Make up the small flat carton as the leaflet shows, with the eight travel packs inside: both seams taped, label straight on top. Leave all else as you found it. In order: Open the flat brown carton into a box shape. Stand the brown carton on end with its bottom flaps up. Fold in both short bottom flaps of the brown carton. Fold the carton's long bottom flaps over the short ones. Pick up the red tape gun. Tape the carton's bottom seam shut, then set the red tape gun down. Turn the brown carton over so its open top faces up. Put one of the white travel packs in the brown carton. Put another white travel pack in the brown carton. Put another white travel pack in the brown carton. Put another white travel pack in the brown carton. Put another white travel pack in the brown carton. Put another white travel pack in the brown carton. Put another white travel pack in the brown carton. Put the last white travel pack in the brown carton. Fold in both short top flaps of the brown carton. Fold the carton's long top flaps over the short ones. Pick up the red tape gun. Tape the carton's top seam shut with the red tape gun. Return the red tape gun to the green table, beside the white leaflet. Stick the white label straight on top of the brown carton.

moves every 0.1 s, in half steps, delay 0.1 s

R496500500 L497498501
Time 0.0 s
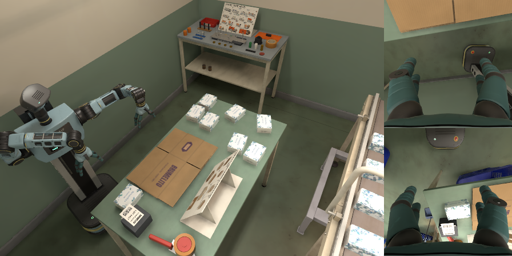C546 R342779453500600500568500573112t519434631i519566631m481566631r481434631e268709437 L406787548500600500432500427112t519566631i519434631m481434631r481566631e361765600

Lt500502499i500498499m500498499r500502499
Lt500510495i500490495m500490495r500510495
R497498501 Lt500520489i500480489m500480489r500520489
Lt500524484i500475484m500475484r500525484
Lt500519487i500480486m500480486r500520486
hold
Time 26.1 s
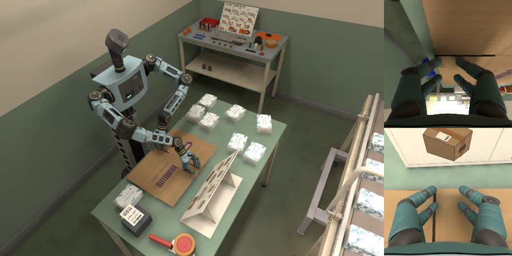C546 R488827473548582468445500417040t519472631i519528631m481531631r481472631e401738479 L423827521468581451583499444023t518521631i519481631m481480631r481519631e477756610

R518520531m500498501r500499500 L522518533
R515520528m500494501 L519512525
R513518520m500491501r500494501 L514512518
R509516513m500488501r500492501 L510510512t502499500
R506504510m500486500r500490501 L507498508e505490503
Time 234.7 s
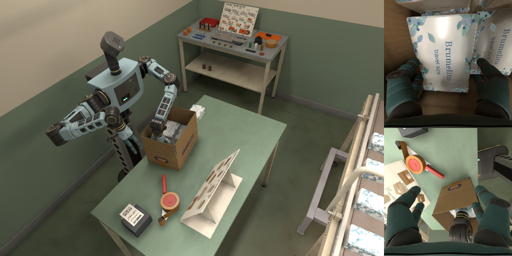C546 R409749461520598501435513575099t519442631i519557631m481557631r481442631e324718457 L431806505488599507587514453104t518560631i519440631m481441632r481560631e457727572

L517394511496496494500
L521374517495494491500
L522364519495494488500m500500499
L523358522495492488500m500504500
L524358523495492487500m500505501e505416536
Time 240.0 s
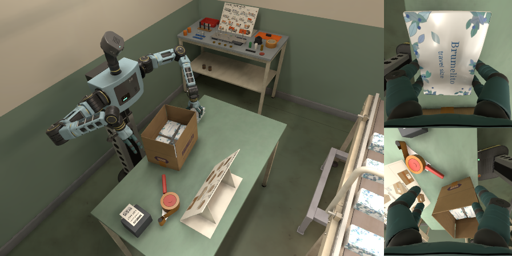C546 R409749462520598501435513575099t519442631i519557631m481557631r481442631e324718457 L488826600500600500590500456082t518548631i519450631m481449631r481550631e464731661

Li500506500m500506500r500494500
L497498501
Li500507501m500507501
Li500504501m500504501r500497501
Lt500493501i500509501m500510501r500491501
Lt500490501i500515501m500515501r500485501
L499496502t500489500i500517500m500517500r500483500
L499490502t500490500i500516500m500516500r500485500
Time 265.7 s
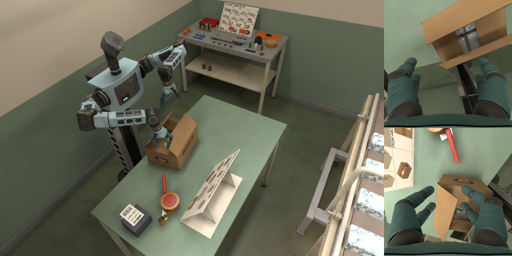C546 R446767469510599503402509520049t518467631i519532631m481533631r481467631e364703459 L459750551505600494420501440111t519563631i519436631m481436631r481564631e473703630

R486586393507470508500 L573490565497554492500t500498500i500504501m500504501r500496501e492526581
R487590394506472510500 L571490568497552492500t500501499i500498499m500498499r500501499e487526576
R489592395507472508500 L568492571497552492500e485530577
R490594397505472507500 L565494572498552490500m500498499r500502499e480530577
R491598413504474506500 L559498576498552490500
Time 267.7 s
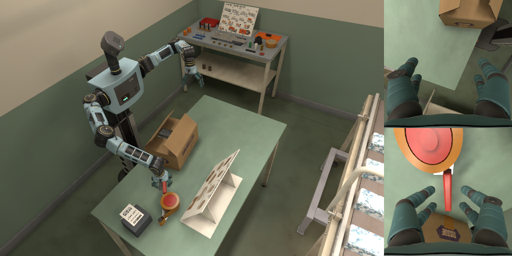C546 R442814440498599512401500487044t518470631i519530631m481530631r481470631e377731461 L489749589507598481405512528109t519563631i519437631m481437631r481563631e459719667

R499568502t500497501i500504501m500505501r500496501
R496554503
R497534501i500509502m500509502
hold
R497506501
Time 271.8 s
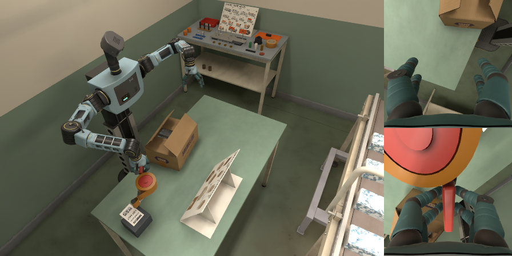C546 R412778445499599513401501487015t518486630i519517630m481517630r481486630e338714454 L490749588507598481405512528109t519563631i519437631m481437631r481563631e459719667

R409410518
R438440512
hold
hold
hold
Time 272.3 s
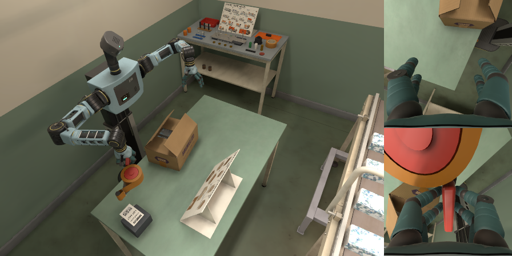C546 R401767447499599513401501487015t518486630i519517630m481517630r481486630e327716456 L489749588507598481405512528109t519563631i519437631m481437631r481563631e460719667

hold
hold
B499502498
B496509493
B491519485
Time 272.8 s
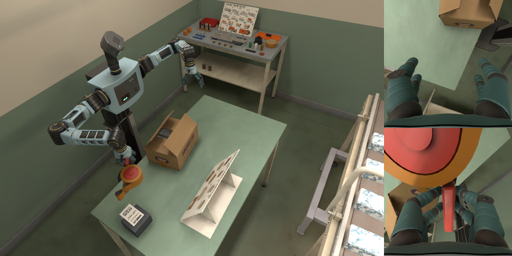C546 R400767447498599514401500487015t518486630i519517630m481517630r481486630e326716458 L490749588507598481405512529109t519563631i519437631m481437631r481563631e460719668

B486529476
B482538468
B479547462
B477553458
R501498503496500500500 B475557454
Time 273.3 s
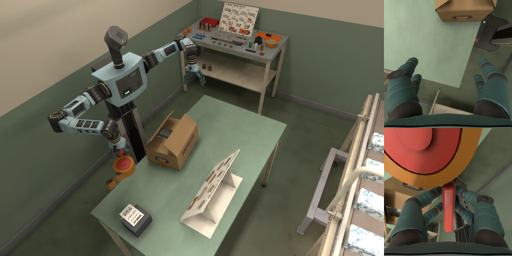C546 R387766468500599513400500500015t518486630i519517630m481517630r481486630e315716487 L494749597505598480409512540109t519563631i519437631m481437631r481563631e474719679

B473560451
B473562449
R500496504496500498500 B474561450
B475558453
R502496501t500529483i500456466r500542467 B476554456
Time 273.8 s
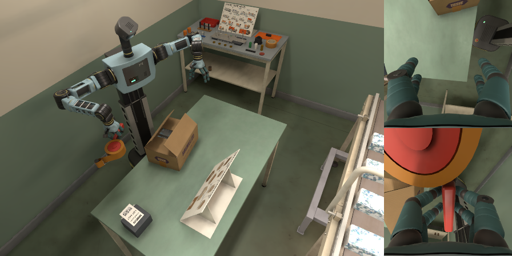C546 R374767497502599512401500516015t518486630i519517630m481517630r481486630e307716523 L501749606501598480417512555109t519563631i519437631m481437631r481563631e493719689

B478549460
B481541466
B485532474
B490523482
B494513489
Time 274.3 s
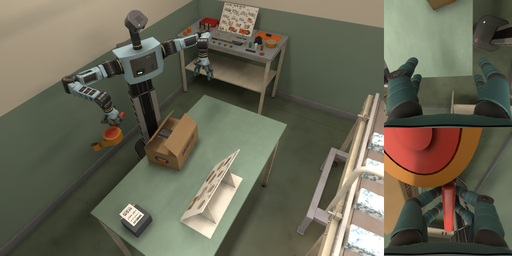C546 R369766521504599512404500529015t518486630i519517630m481517630r481486630e305716557 L508749613498598480425512565109t519563631i519437631m481437631r481563631e512719696

hold
hold
hold
hold
hold
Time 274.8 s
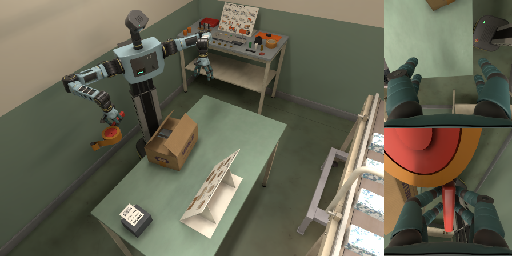C546 R367767522504599512405500530015t518486630i519517630m481517630r481486630e305716562 L508749612499598480426512566109t519563631i519437631m481437631r481563631e514719696

hold
hold
hold
hold
hold
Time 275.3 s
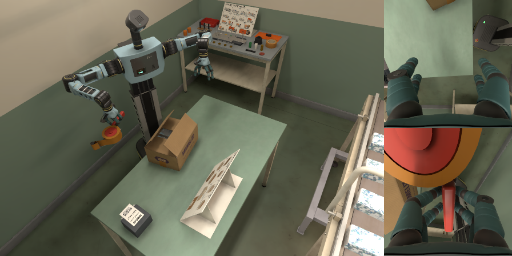C546 R368767522504599512405500530015t518486630i519517630m481517630r481486630e304716562 L508749613498598480426512566109t519563631i519437631m481437631r481563631e514719697

hold
hold
R500500504 L500504504
R499512502e503514499 L499516502e501516498
R499532502e503534499 L499534502e501534498
R499548502e504552497 L499550502e502552496
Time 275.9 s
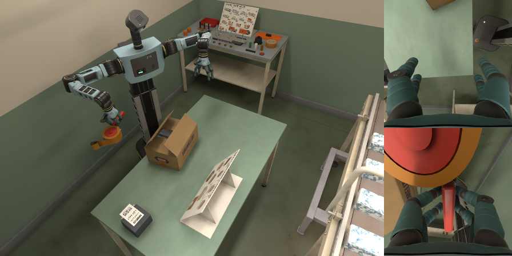C546 R368767523504599512405500530015t518486630i519517630m481517630r481486630e304717562 L508750613498598480426512566109t519563631i519437631m481437631r481563631e514719697

R499556502e501556498 L501560503e501558498
R501554503e501554498 L500560504e500556500
R498544504e503550499 L500548504e501550498
hold
hold
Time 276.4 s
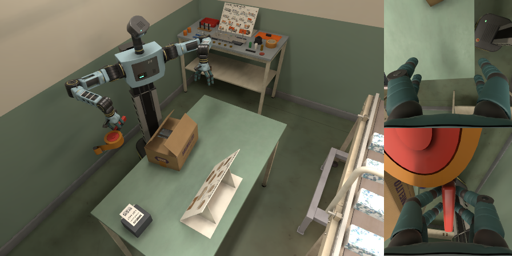C546 R368778522504599512405500530015t518486630i519517630m481517630r481486630e304727562 L508760613499598480426512566109t519563631i519437631m481437631r481563631e514730697

hold
hold
R501498503
hold
hold
R504476478503510488500 L491498491501484503500
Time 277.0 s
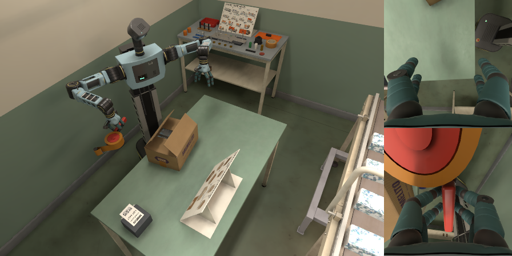C546 R368780523504599512405500530015t518486630i519517630m481517630r481486630e304729562 L508762613498598480426512566109t519563631i519437631m481437631r481563631e514732697

R508454453511520478500 L485496481501468507500
R512436430515528469500t500528484 L478496472502456510500
R512432421518532469500 L476496468504452511500
R513430419517534466500 L474496467504450511500
R515428420517534466500 L475494470504448511500
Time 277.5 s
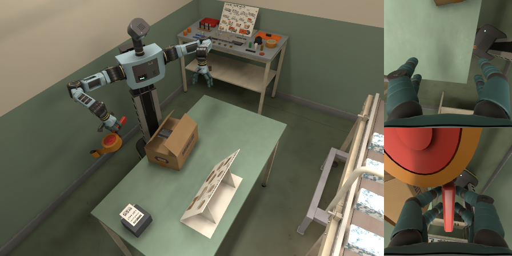C546 R370769510524595521412512547015t518486630i519517630m481517630r481486630e310726559 L504761607498598482411507544109t519563631i519437631m481437631r481563631e516729690

R516432426517534466500 L475494470501448512500
R521438430517534466500 L475494470501448512500
R526448437517534466500 L476494468501448512500
R533456442517534466500 L476494468503448512500
R538466450517534466500 L476494468504448511500
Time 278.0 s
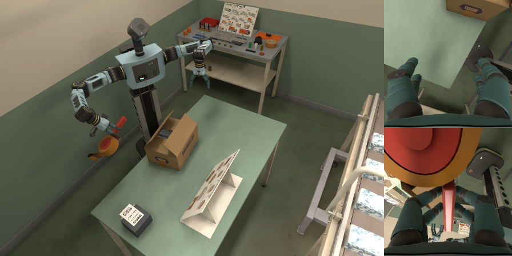C546 R375758496550583525430522567015t518486630i519517630m481517630r481486630e320724553 L500760600497598483400499510109t519563631i519437631m481437631r481563631e516727683

R541470453518534464500 L476494468504450511500
R543474457518534464500 L475494470502450510500e497480461
R543474458517534466500 L475496470501448512500
R544474459518534467500 L475496470501448512500
R544474459518534467500 L475494470501448512500
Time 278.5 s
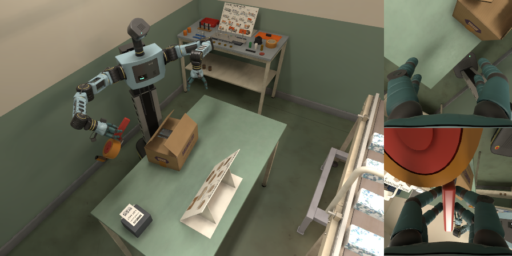C546 R384753486573565521453526584015t518486630i519517630m481517630r481486630e327727550 L495760594495599484404491474109t519563631i519437631m481437631r481563631e516724675

R544476459519534465500 L476494468504448511500
R544476459519534465500 L476494468504448511500
R544476459519534465500 L476494468504450511500
R546476460518534467500 L475494470501450512500
R545476462518534467500 L476494471501448512500
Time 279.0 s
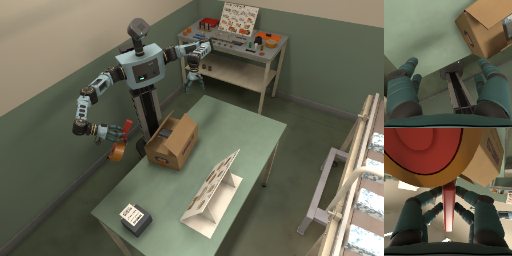C546 R394748477590543510479521596015t518486630i519517630m481517630r481486630e331731548 L490758586494599484419486443109t519563631i519437631m481437631r481563631e515721667

R545474462518534467500 L476494471501448512500e488482465
R545474462519534465500 L476494471502448510500
R545474462519534465500 L476494468502448510500
R545474462519534465500e499514502 L476494468504450511500
R547476463519534465500 L476494468503450512500
